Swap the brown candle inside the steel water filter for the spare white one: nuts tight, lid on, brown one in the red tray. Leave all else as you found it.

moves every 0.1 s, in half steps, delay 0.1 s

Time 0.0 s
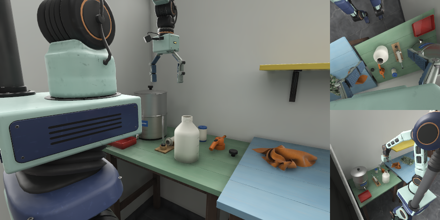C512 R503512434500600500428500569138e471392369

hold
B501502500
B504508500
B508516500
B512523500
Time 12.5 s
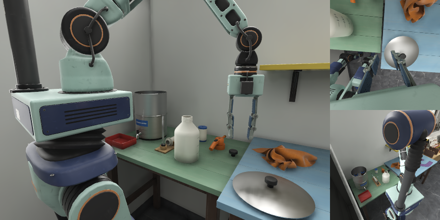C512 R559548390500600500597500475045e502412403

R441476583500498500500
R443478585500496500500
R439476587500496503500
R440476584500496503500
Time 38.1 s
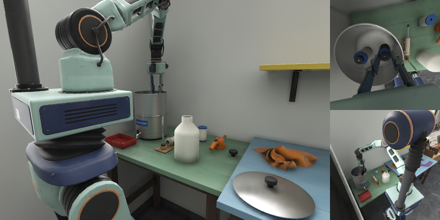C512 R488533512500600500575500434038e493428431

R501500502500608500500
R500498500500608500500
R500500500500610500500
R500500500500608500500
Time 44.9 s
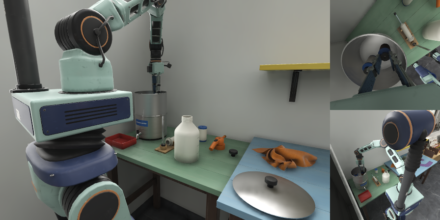C512 R488533512500600500563500422028e491427432

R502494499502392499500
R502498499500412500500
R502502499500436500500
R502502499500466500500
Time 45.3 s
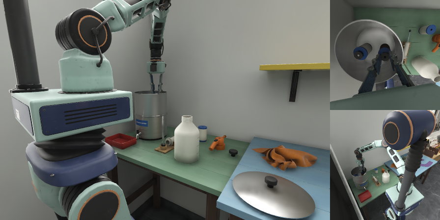C512 R488532512500600500598500479028e496430430

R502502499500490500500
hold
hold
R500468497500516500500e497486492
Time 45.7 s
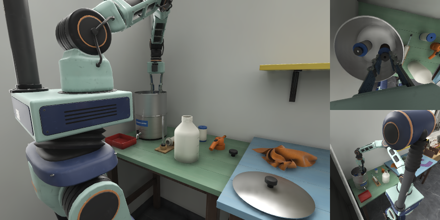C512 R488532512499600500599501484028e496430430

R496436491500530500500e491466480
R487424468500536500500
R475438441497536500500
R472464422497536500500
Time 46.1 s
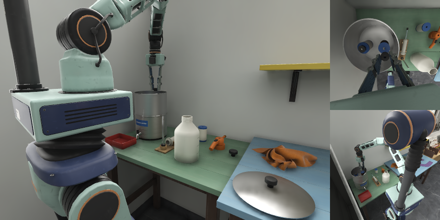C512 R486518505500600501592500460029e493419422

R466490411498534501500
R464508408498534501500
R464518408498536501500
R466532411498536501500
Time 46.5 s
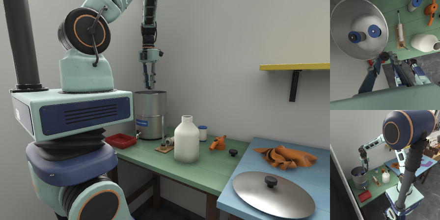C512 R478519485500600501578500437028e487406409

R470542416498534501500
R473556424498534501500
R475568434498536501500
R481578450500534500500
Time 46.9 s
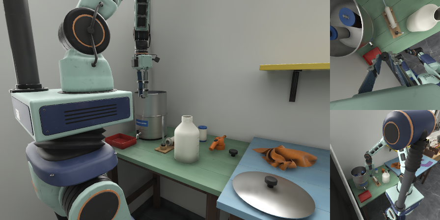C512 R472531468500600500558500418028e482401405

R485586459500534500500
R488592469500534500500
R492596481500534500500
R495598489500534500500
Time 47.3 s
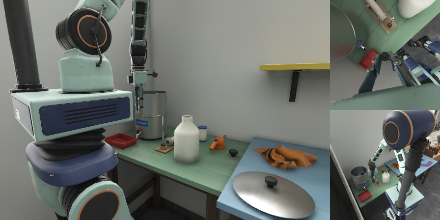C512 R469551461500600500534500406028e481407416

R498596494500534500500
R499598498500536500500
R498598501502536499500
R500596500502534499500
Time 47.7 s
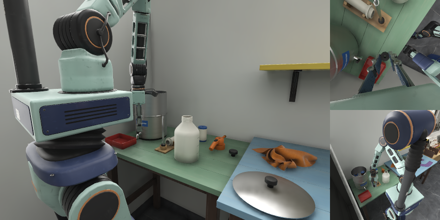C512 R468573460499600500508500400028e477420434

R500592500502534499500
R500576500502534499500
R500560500502534499500
R500540500500520500500
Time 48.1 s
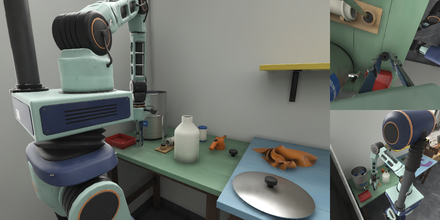C512 R469591460500600500482500402028e469434446

R498524501500506500500
R500510500
R500504500500500500516
hold
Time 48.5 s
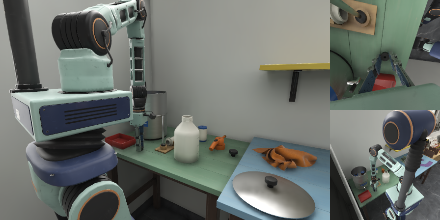C512 R469594460500600500479500402029e468437448

hold
hold
hold
hold
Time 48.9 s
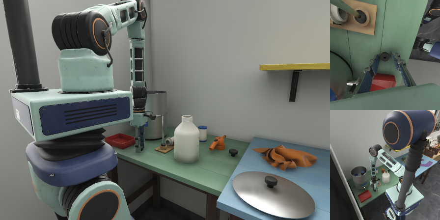C512 R469594460500600500479500402044e468437448

R500466500500502500500
R500430500500504500500
R500410500500504500500
R500402500500504500522
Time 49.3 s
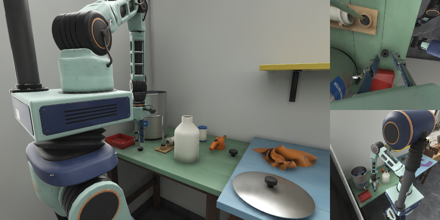C512 R468581461500600501477500403044e471426440

R502400499500504500500
R502396499498504501500
R502396499498504501500
R501398502498506501500e499438420
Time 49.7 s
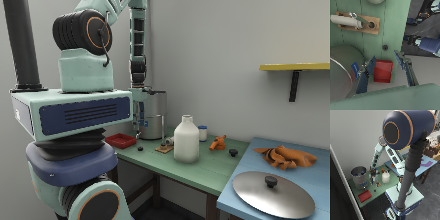C512 R469559461500600501474501404066e475409423

R501398504e490446424
R503400510498504501500e491454428
R509404523498506501500e492466440
R513408535e491476457
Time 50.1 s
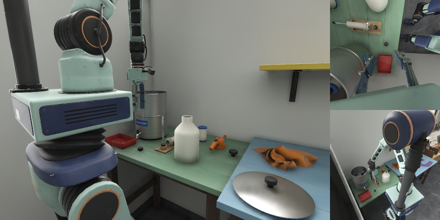C512 R470537463500600501470501405066e472399407

R519416550498504501500e497488478
R525430566500506500500e506502501
R531452581
R533470592500504500500
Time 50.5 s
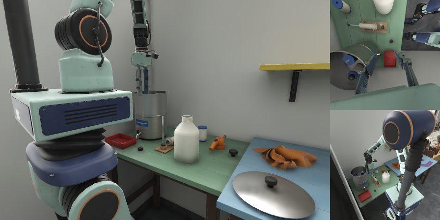C512 R475522477500600500467500406066e473399406

R537486597500506500500
R536498595
R536504595500504500500
R536504592502506499500
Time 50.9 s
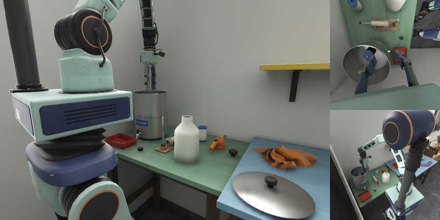C512 R483520498500600499464499407066e479409421

R534504582502506499500
R524502564503504500500
R513500535
R505500514
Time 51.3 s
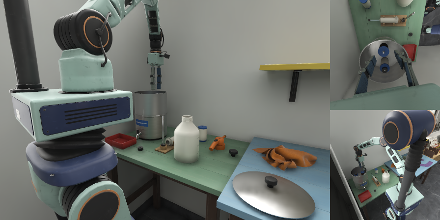C512 R489521512499600499461499408066e482419430

hold
hold
R500526500
R499554498
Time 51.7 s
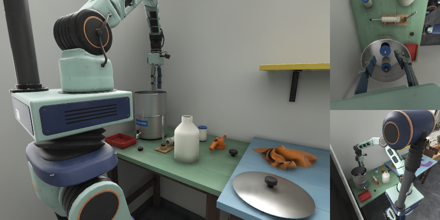C512 R489523512500600500461500408066e482419431

R498570501
R498570501
R497558500
R497544500
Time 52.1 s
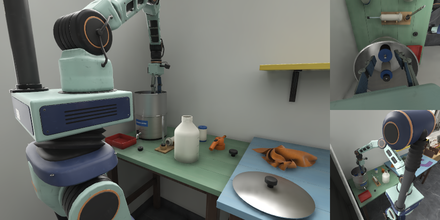C512 R488537512500600500461500408066e483425435

R500528500
R500516500
hold
R500500500
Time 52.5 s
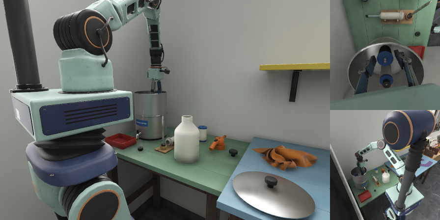C512 R488541512500600500461500408066e484427436

R500500500500500500460
R500500500500500500460
R500500500500500500460
R500500500500500500460
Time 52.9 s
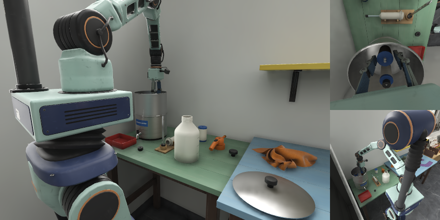C512 R488541512500600500461500408049e484427436

R500500500500500500460
R500500500500500500490
R500500500500500500490
R500500500500500500490
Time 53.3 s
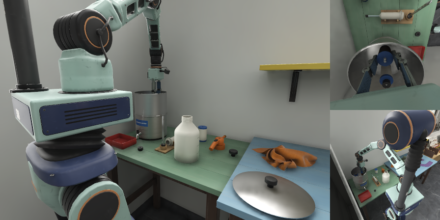C512 R488541512500600500461500408049e484427436

hold
hold
hold
hold
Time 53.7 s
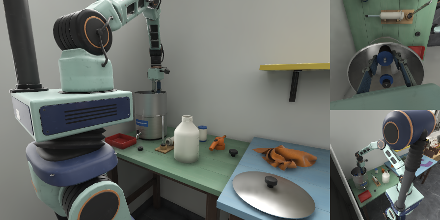C512 R488541512500600500461500408049e484427436

R500464500
R500428500
R502404499
R499400498
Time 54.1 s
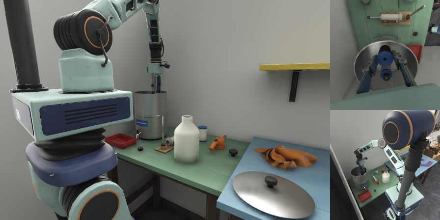C512 R488529512500600500461500408049e482421432

R496392498
R490396493
R467414482
R442432467
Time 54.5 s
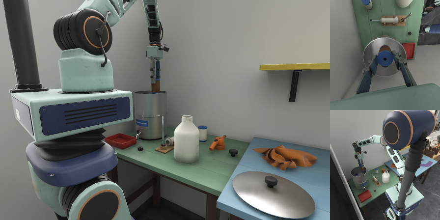C512 R485507510500600501461500408049e478413425

R422456455
R414478451
R410494449
R412504449
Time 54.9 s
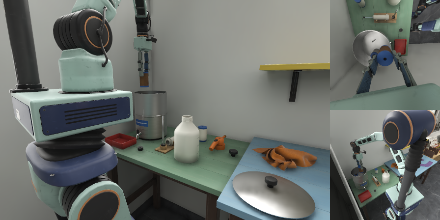C512 R467501500500600501461501408049e470403416

R410518449
R414530451
R425548457
R435562463
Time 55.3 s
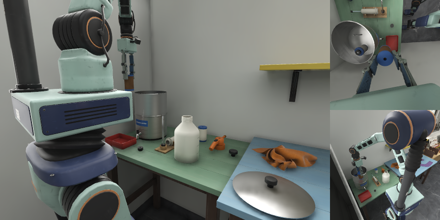C512 R448508489500600501461501408049e463399412

R446578469
R458588476
R472594485
R480600489
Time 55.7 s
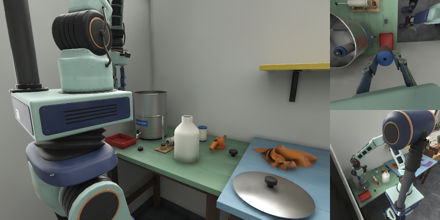C512 R439527484500600500461500408049e461402419

R489602495
R496602498
R500600500
R500598500
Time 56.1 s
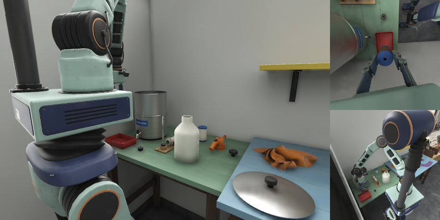C512 R437550483500600500461500408049e460412432

R500588500
R500570500
R500538500
hold
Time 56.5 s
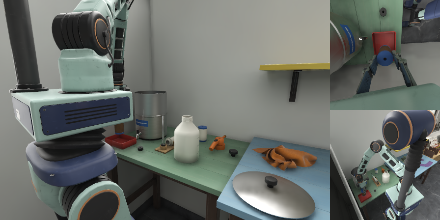C512 R437565483500600500461500408049e458421440

hold
hold
R500524500
R500550500
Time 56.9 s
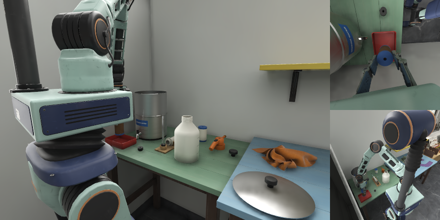C512 R437567483500600500461500408049e458423441

R500554503
R500544503
R500530500
R499518498
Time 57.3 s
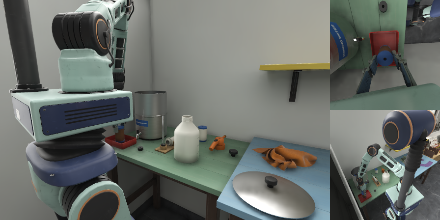C512 R437577483500600500461500408049e456430446

R500510500
R502506499500500500517
hold
hold
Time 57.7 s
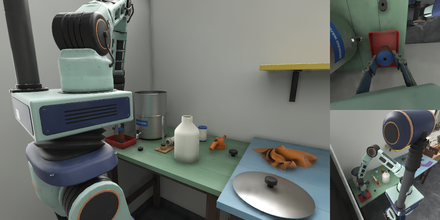C512 R437579483500600500461500408056e455431447

hold
hold
hold
R500464500
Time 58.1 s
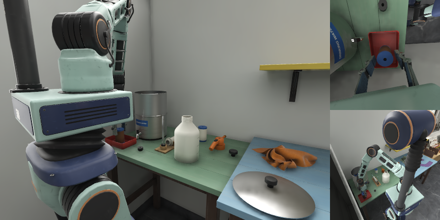C512 R437579483500600500461500408066e455431447

R506430498500500500504
R530416486
R553428475
R572442466
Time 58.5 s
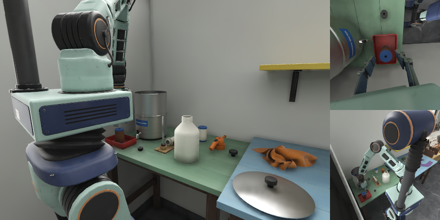C512 R443563480500600501461501408070e462418437

R587454460
R592464457
R590472458
R595476457499500498500
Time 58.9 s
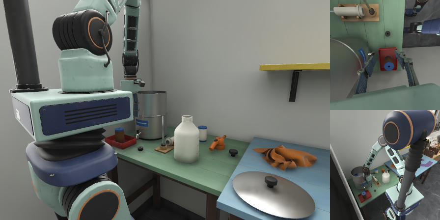C512 R462554471500600501461500408070e473410425

R597476460
R597476468
R599476474
R600476483
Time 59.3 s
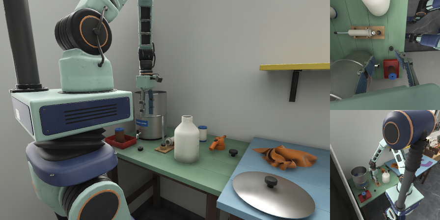C512 R484549463500600501461501408070e484406413

R601476494
R601476504
R601474514
R599474525
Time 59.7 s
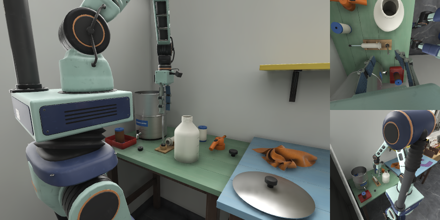C512 R506543464500600500461500408070e493408406

R600474537
R591478546
R587478553
R585484557
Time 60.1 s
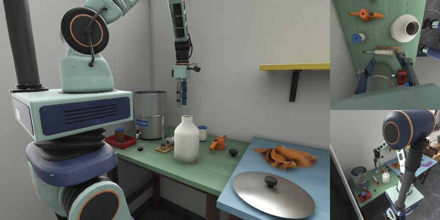C512 R527538473499600500461500408070e502415408

R586492562
R582508560
R578526558
R571552552
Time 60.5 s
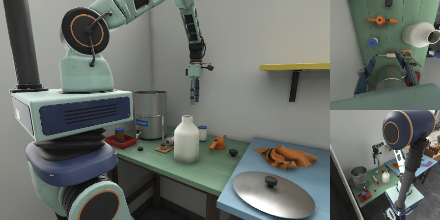C512 R545539486499600500461499408070e510430416

R558574544
R542590531
R527596520
R514588510
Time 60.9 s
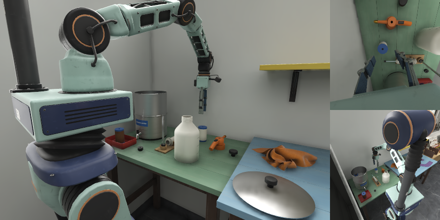C512 R555558493499600499461499408070e515450425

R506574505
R502542503
R501512502
hold
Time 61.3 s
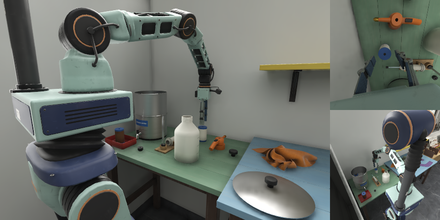C512 R556568494500600500461500408070e516457427

R499500498500502500500
hold
R500500500
hold
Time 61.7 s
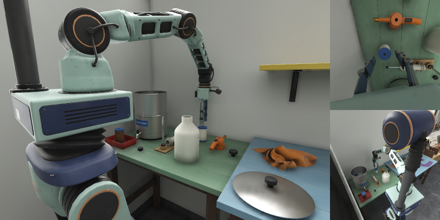C512 R556568493500600500460500408070e516457427

R500504500
R500524503
R498546504
R498552504
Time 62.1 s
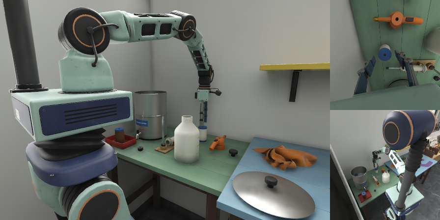C512 R556573494500600500460500408070e516461428

R500542503
R498526501
R498514501
R500506500
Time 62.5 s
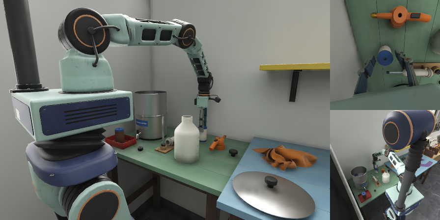C512 R556580494500600500460500408070e516465429

hold
hold
R500498500500500500460
R500500500500500500460
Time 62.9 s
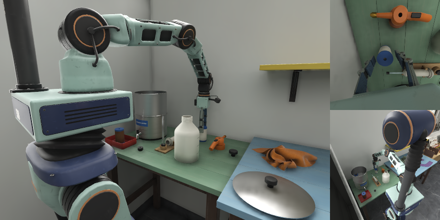C512 R556580494500600500460500408069e516466429

R500500500500500500460
R500500500500500500460
R500500500500500500460
R500500500500500500490
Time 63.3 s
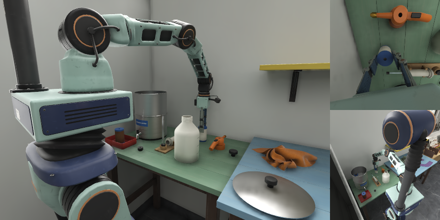C512 R556580494500600500460500408049e516466429

R500500500500500500490
R500500500500500500490
hold
hold
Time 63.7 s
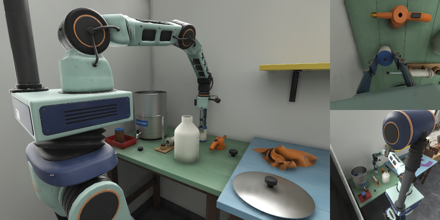C512 R556580494500600500460500408049e516466429

hold
hold
R500466500
R500430500
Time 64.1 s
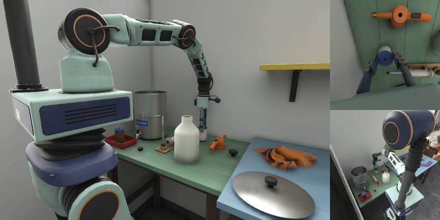C512 R556578494500600500460500408049e516464429

R500402500
R497398500
R494396502
R488394504
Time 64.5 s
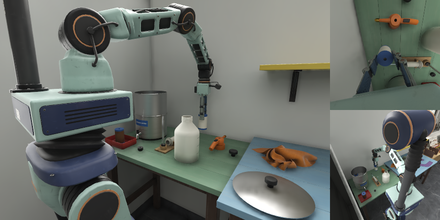C512 R555556494500600500460500408049e514449426

R478398503
R470402506
R461406511
R450410513
